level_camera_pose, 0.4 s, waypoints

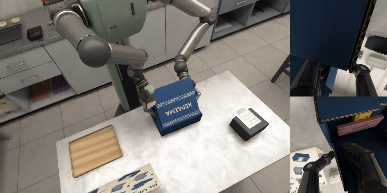R -18 741 456, 42 68 -61, 90 -19 40, 17, tips 0 -18 143, 23 17 146, 0 17 145, -23 15 144. L 171 764 517, 18 16 -97, 96 17 21, 0, tips 0 5 139, 23 -11 146, 0 -10 145, -23 -9 144. Base. Camera 867, -9 80 60, 99 11 0
R496685364542568439590481540017t500500500i500500500m500500500r500500500 L543691379518516403596517521000t500500500i500500500m500500500r500500500 B500500500

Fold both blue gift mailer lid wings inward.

R492685371544575450587479545029t500492502i500504501m500504501r500514503 L542692380517517403597517520000t500489494i500508496m500508496r500508497
